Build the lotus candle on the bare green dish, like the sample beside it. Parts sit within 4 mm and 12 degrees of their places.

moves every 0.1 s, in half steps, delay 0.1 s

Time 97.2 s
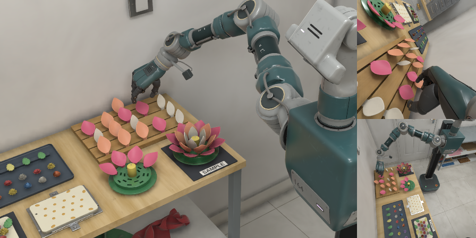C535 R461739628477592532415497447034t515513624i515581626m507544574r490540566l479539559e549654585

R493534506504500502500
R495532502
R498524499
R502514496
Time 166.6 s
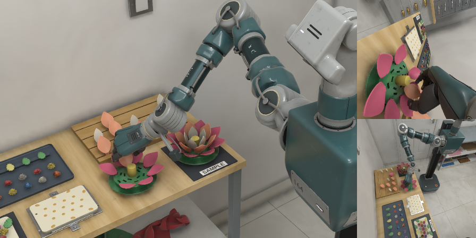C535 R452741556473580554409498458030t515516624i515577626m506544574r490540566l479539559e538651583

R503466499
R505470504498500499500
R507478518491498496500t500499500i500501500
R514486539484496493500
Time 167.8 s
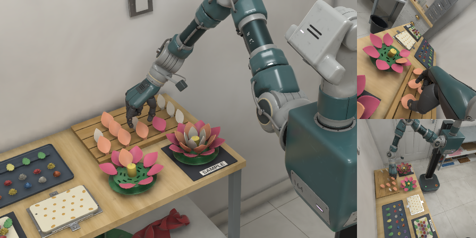C535 R462734588490599510414497449031t515515624i515578626m506544574r490540566l479540559e535626571

R507506505
R504502500498500499500
hold
hold
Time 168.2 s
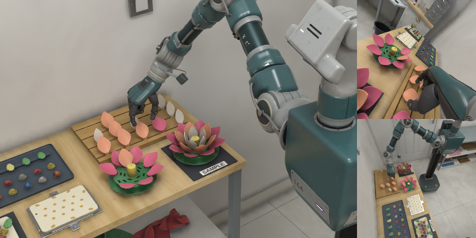C535 R464736591494600505415497448031t515515624i515578626m506544574r490540566l479540559e532629572

hold
hold
R501500498
R499500502501498503500
R498504505499496506500
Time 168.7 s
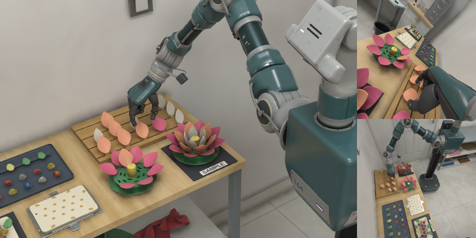C535 R464736592493600505415497447031t515515624i515578626m506544574r490540566l479540559e532629572

R496512509497496507500
R496522509498496505500
R497530507500496504500
R498532504
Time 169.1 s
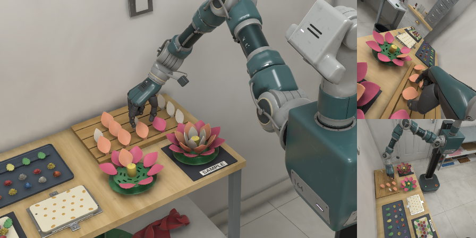C535 R462740594489599503417492445031t515515624i515578626m506544574r490540566l479540559e533635575

R502530501499498502500
R502520501
R501510498
hold
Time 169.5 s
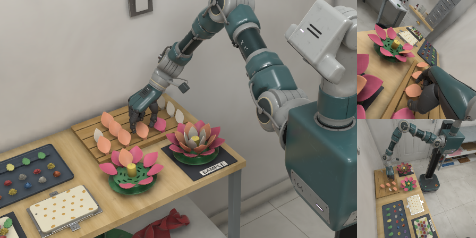C535 R462745594488599503418491444031t515515624i515578626m506544574r490540566l479540559e532639577

hold
hold
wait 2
R502500496503504497500
R501500494506506492500
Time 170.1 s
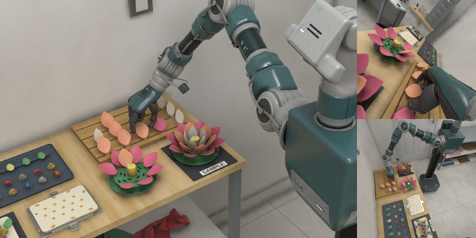C535 R462745594488599503417492444031t515515624i515578626m506544574r490540566l479540559e532639577

R501498494507508490500
R500498496508508492500
hold
R502498496
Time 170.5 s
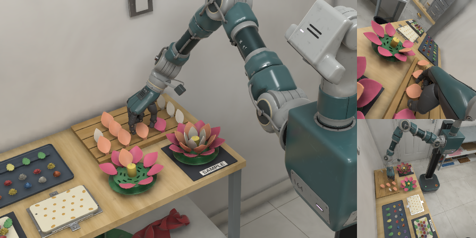C535 R462745594494599509414500449031t515515624i515578626m506544574r490540566l479540559e530636575

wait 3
Rt500501500i500499500
hold
Rt500505500i500495500
Rt500505500i500495500
Rt500505500i500495500
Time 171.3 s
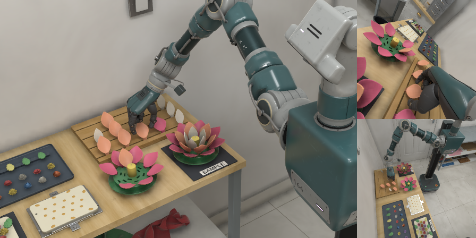C535 R462745593494599508414499449026t515518624i515574626m506544574r490540566l479540559e530636575

Rt500501500i500498500
Rt500504499i500494499m500500499r500500499l500500499
Rt500503499i500495499m500500497r500500497l500500498
R501498498502500501500t500505499i500495499l500500497
R504496495505500502500m500500497r500500497
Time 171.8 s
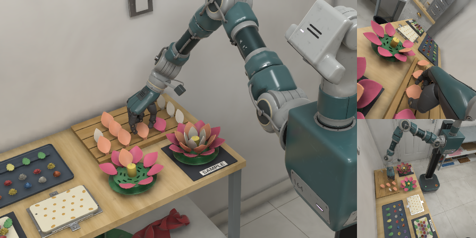C535 R462745593494599509414499449024t516519624i515573625m506544572r491540564l479540558e530636575

R504494495507500503500m500500497l500500498
R504490495507500503500r499501498
R502490496
Ri500497500
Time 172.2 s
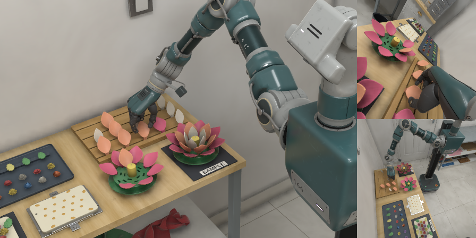C535 R463744593492599513414500449018t516523624i515569625m506544569r490540561l479540555e532634574

Rt500502500
Rt500499501i500503501m500500503r500500502l500500502
hold
Ri500503500
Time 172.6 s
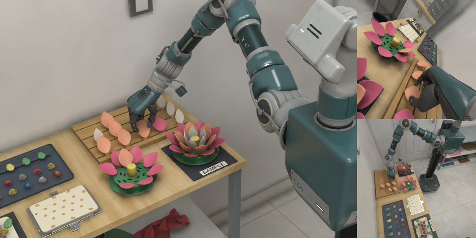C535 R462744593492599513414500449018t516524624i515570625m506543570r490541562l478540556e532634574

Rm500500502r500500502l500500502
Rm500500502r500500502
Rm500500502r500500502
Rm500500502r500500502l501500501
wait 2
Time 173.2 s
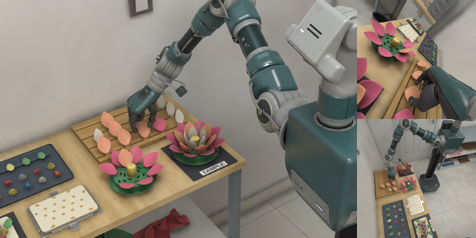C535 R462744593492599513414500449020t515523625i515572625m506543574r490541566l479539559e532634574

hold
Rt500499500i500501500
Rt500493500i500506500
Rt500492500i500507500
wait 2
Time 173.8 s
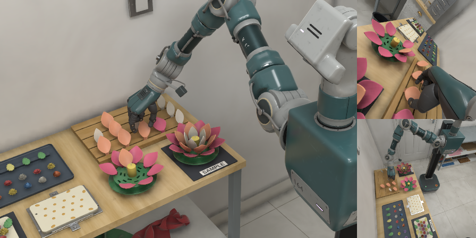C535 R462744593492599513414500449027t515517625i515576625m506543574r490541566l479539559e532634574

hold
hold
R500500500496500498500
R499502502491500496500
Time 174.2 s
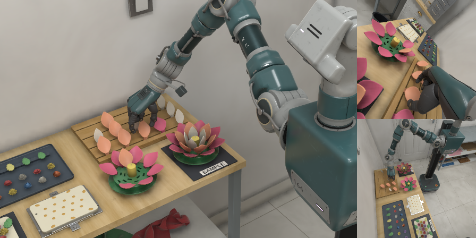C535 R462744593493599512414500449031t515515625i515579625m506543574r490541566l479539559e532634574

R499506502491500496500
R500506500
R501502498
R503500497
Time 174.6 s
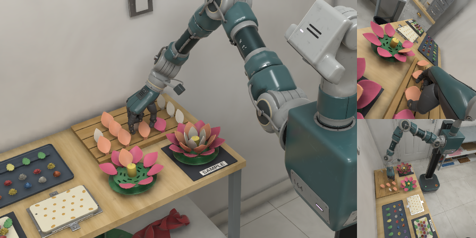C535 R462745593495600508414500449031t515514625i515579625m506543574r490541566l479539559e530635574

hold
hold
hold
R505500502494500513500
R510502507487500525500
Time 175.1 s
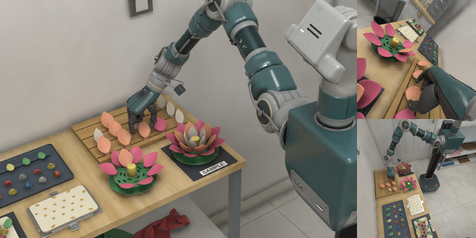C535 R462745593494599508414498449031t515514625i515579625m506543574r490541566l479539559e532637576

R514506508484500530500
R512506507485500528500t499501500
R505504502490500517500
Rt499499500
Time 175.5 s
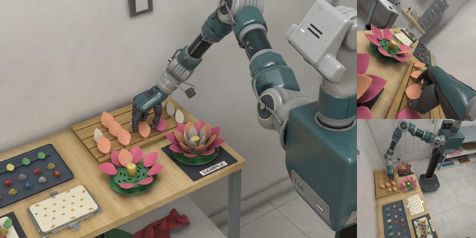C535 R464746595474596497417476450029t516517624i515579625m506543574r490541566l479539559e539644581

hold
Rt499497500
hold
Rt499497500
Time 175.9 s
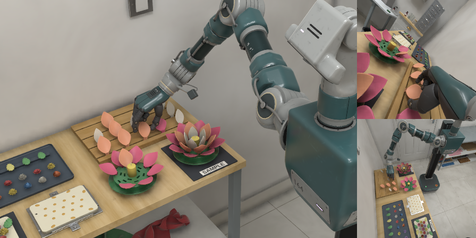C535 R464746595473596496417475450029t515516624i515579625m506543574r490541566l479539559e539644581

Rt499497500
hold
R502498501t499496500
R502494501
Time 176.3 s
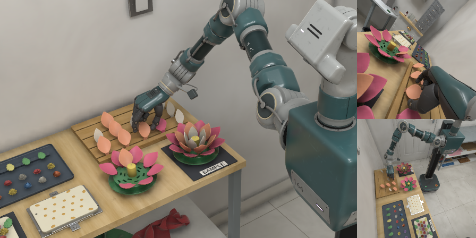C535 R464746595473596496417475450030t515516624i515579625m506543574r490541566l479539559e539644581

R503490499t498496500
R502484496
R502478496
R502474496t501501500
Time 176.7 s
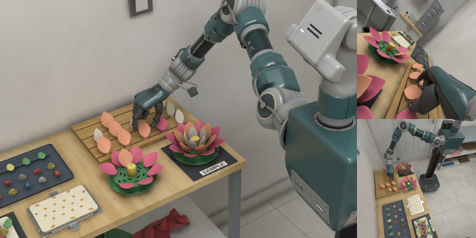C535 R464743595473596497417475450033t514513624i515579625m506543574r490541566l479539559e540641580

R501474498t501502500
R501480498
R501488498
R501494498
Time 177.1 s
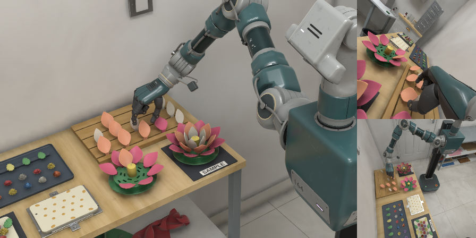C535 R464739595473596496417475450032t515514624i515579625m506543574r490541566l479539559e541639579

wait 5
R501498498499500502500
R502502496
R503508497500498504500
R503516497
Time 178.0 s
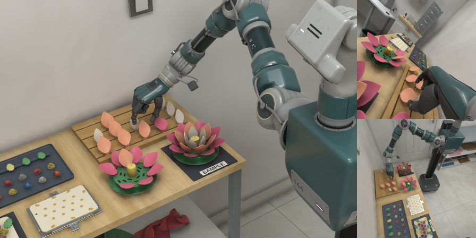C535 R464739595472596496417474450032t515514624i515579625m506543574r490541566l479539559e541640579

R501520498
R501522498499500502500
R501520498
R501514498
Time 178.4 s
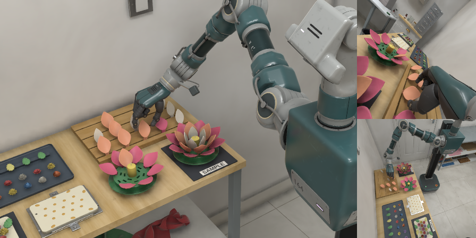C535 R464744595470595495418472450032t515514624i515579625m506543574r490541566l479539559e541643581

hold
R501502498
hold
hold
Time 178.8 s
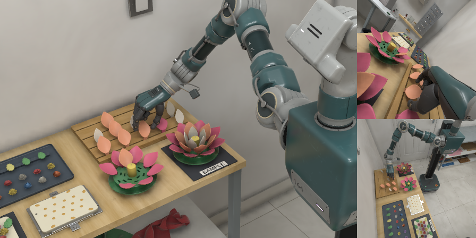C535 R464745595470595495418472450031t515515624i515579625m506543574r490541566l479539559e540644581

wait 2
R503500497t500502500i500498500
Rt500506500i500494500m500500498r500500498l500500498
Rt500507499i500493499m500500497r500500497
R503498499t500507499i500493499m500500497r500500497l501500497
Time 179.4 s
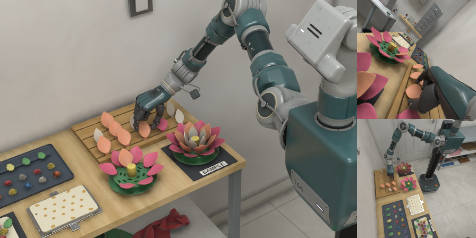C535 R464746595470595495418472450026t515518624i515575625m506543573r490541565l479540558e540644581

Rt501507499i501494499m500500497r500500497
Rm500500497r500500497l501501498
R502498495505502502500i501494500m500500497r500500497l500500498
R503496493509502504500m500500497r500500497l500500498
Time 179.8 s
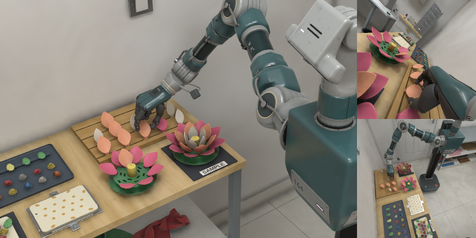C535 R464745595469595497418472450023t515520624i516573625m506543569r490541561l479540555e541644581

R505492493508502506500t500506499i500493499m500500497l500500498
R503490497507502505500r500501498l500501498
R502494496t500503500i500498500m500501499l500501499
Rm500501501r500501500l500500501
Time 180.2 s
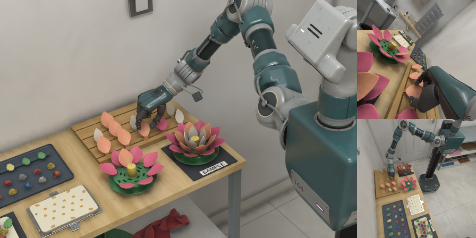C535 R465744594467594502419472449019t515523624i515570625m506544566r490541558l478541553e544642581

Rr500500501
Ri500496499r500500502
Rt500503500m500500501
Rl501500501
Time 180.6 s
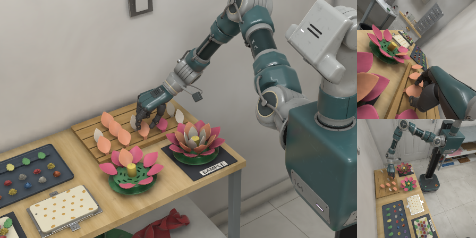C535 R465744594467594502419472449019t515523624i515570625m506544567r490541560l478540554e544642581

R501498498t500502500i500498500m500499502r500500501
Rl501500501
Rt499501500i500499500r500500501l500500501
Rt500499500i500501500
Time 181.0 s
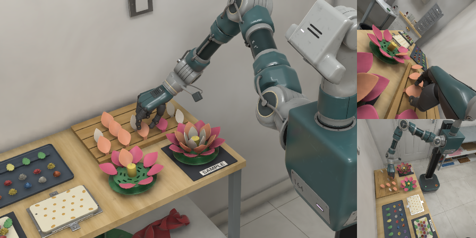C535 R465744594467594501419472449016t515525624i515569625m506543569r490541561l479540555e544642581

Rt500495500i500505500m500500502r500500502l500500502
Rt500490500i500510500r500499503
Ri500508500m500500504r500499503
Rr500500502l500500502
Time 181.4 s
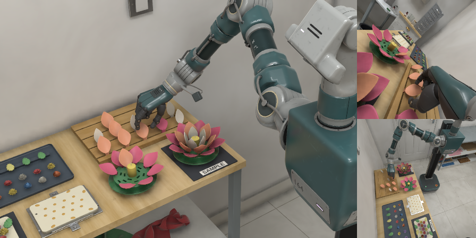C535 R465744594467594501419472449026t515518624i515576625m506543571r490541564l479540557e544642581

Rm500500503r500500502
hold
R501500498498500499500l500499501
R499502502493498495500
R497506503488496493500
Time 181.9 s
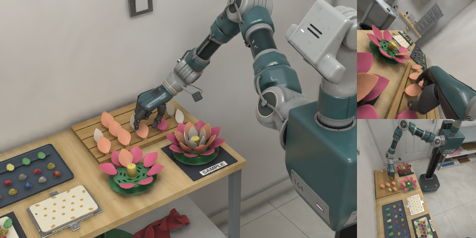C535 R465744594467594501419472449031t515515624i515578625m506543574r490540566l478540559e544642581

R497508501
R500506500
hold
hold
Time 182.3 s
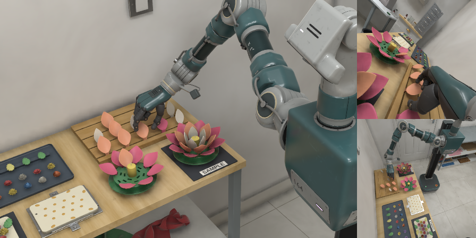C535 R464746595470595495418472449031t515515624i515578625m506543574r490540566l478539559e540644581

hold
hold
hold
R495498496507500484500
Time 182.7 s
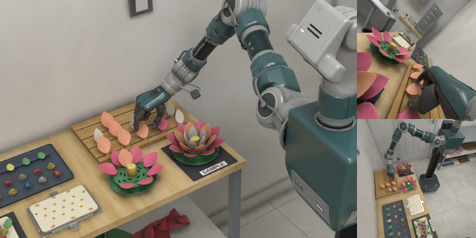C535 R465746595470595495418472449031t515515624i515578625m506543574r490540566l478539559e540644581

R489498491514502469500
R487498490518502464500
R489498491517500466500
R493498495510500478500
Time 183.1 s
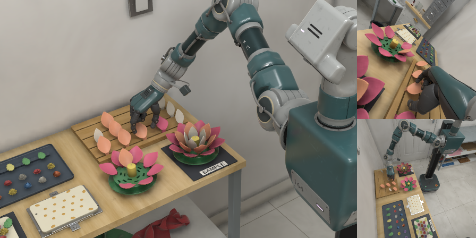C535 R463745594493600507414498448031t515515624i515579625m506543574r490540566l478539559e531636575

Ri499500500
hold
hold
Ri499499500
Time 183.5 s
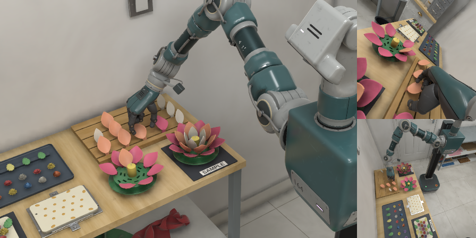C535 R463745594497600508414501448032t515515624i515580625m506543574r490540566l478539559e529636574

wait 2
R501496498
R500490500i500498500
R501484498
R502478496
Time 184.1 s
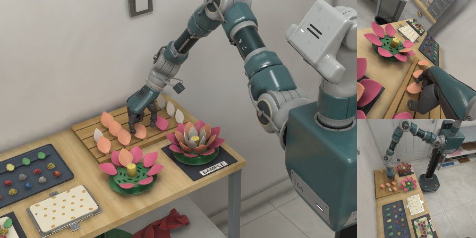C535 R462745594497600508414501449031t515515624i515578625m506543574r490540566l478539559e529635574

R503474497i500501500
R503474499
R501480498
R501486498
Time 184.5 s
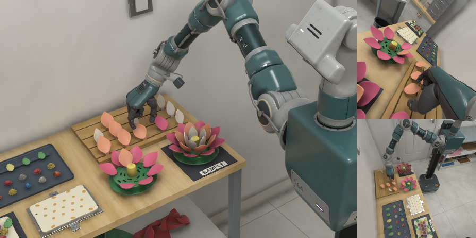C535 R463740594497600508414501449031t515515624i515578625m506543574r490540566l478539559e530632572

hold
hold
hold
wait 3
R500500500501500503500
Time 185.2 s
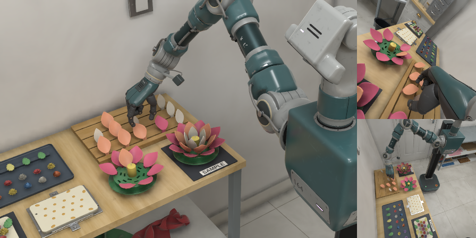C535 R462738594497600508414501449031t515515624i515579625m506543574r490540566l478539559e530631572

R497500503
R494502504501500503500
R492502503500498504500
R492502503500498504500
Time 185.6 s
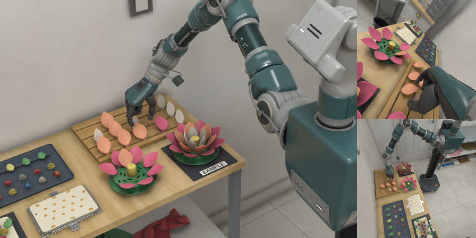C535 R461739595495600508414500448031t515515624i515579625m506543574r490540566l478539559e530631572

R495504502500500504500
R497506501
R498508499
R498510499
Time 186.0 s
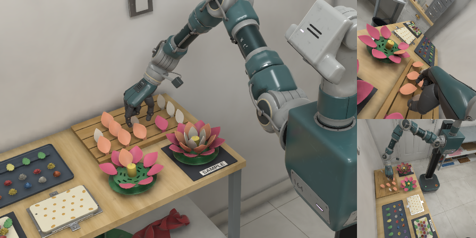C535 R460740596492599508415498448031t515515624i515579625m506543574r490540566l478539559e531634574

R501510498
R503510499
R503510499
R501510498
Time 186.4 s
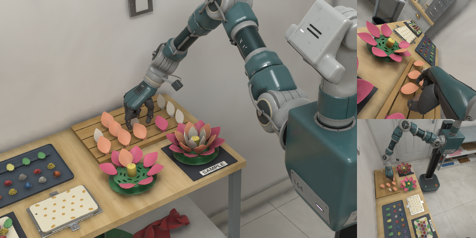C535 R460743596492599508414498448031t515515624i515579625m506543574r490540566l478539559e530636575

R501506498
R503502499
R506500501
R510500502
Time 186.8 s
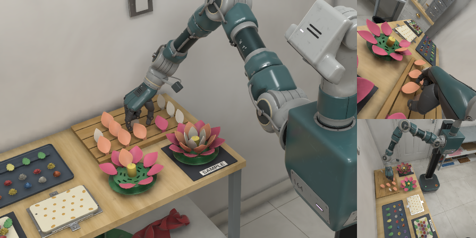C535 R460744596492599508414498448031t515515624i515579625m506543574r490540566l478539559e530637575

R512498503
R512498503
R512498503
hold
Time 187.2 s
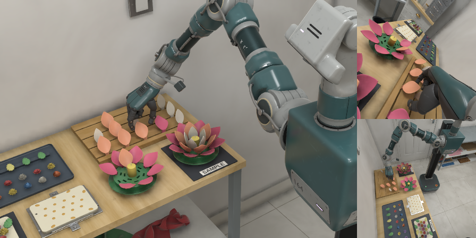C535 R462744597492599508415498448031t515515624i515579625m506543574r490540566l478539559e531636575

R505498502
hold
hold
hold
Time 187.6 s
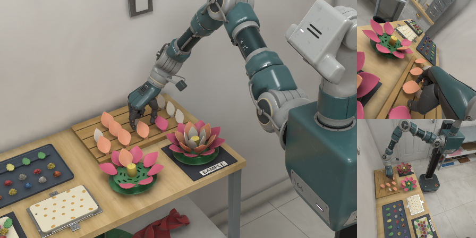C535 R462744598492599508415498448031t515515624i515579625m506543574r490540566l478539559e531636575

R500500496
R501500494
R503500488503498499500
R502498486
R502502486501500498500
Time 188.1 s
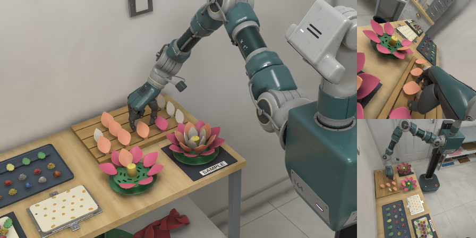C535 R462744596493599509415499447031t515515624i515579625m506543574r490540566l478539559e531636575

R501506487
R501508492501500498500
R502508496
hold
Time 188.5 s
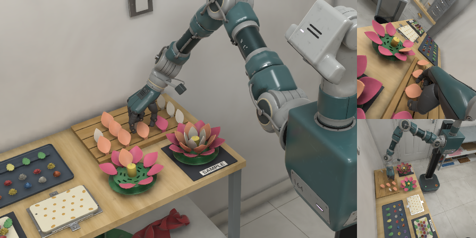C535 R462745594494599509415500448031t515515624i515579625m506543574r490540566l478539559e530636575

hold
R501500498
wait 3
Rt500503500i500497500
R500498496t500506500i501494500m500500498r500500498l501500498
Rt500505500i500496500m500501500r499500500l501500500
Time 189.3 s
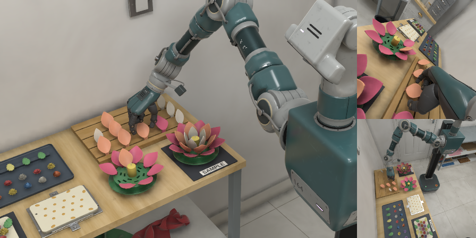C535 R462746594494599509415500448029t515516624i515577625m506543574r490540566l478539559e530636575

Rt500504500i500495500r500500501
R503500499t500501500i500499500m500500501r500500501
Rt500505499i501494499m500500499r500500499l500500499
Rt500506499i501493499m500500497r500500497l500500497
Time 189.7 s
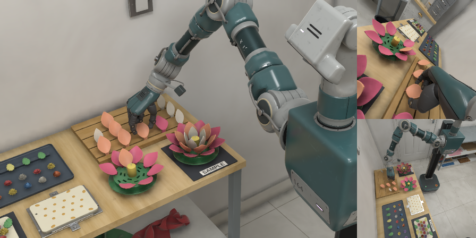C535 R462746594494599509415500448025t515519624i515574625m507544574r490540566l479539559e530636575

Rt500507499i501492499
R502498496505500502500m500500497r500500497l501500497
R504496495509500504500m500500497r500500497
R505490493507500505500m500500497l501501498
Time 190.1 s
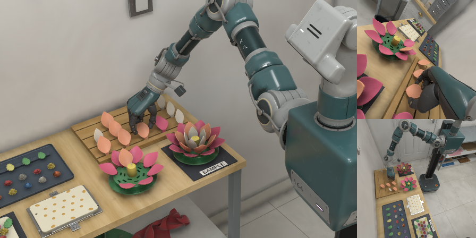C535 R462746594493599512415500448023t515520624i516572625m507544570r490540562l479539556e532636575

R504488495505500504500i500494499m500500497r500500497l500501498
hold
Rt501507499m500500497r500501498l500501498
R501498498
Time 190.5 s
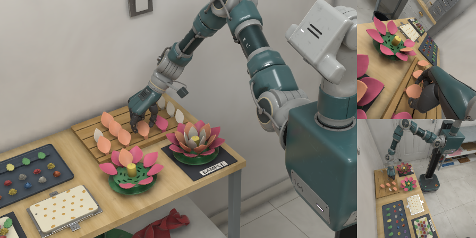C535 R463744594491598515415500448023t515520624i515572625m507544567r490540559l479540553e533634575

R501498498
Rm500501499r499501499
hold
hold
R502498496502500501500
